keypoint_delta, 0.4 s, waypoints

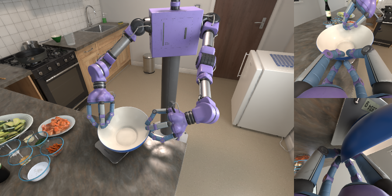R -240 558 514, 5 77 -64, 37 -61 -71, 8, tips 0 -19 177, 8 -2 177, 0 9 177, -16 0 177. L -8 565 487, -93 37 2, -24 -66 71, 33, tips 0 27 175, 11 7 176, -6 -25 177, -22 -6 175. Camera 1579, -2 61 79, 100 4 0

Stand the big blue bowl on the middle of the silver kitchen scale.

R499503497504497499498508510t500520487i470502477m500469477r528498481 L500506502497490503497496496t500502500i502500500m500497500r498500500
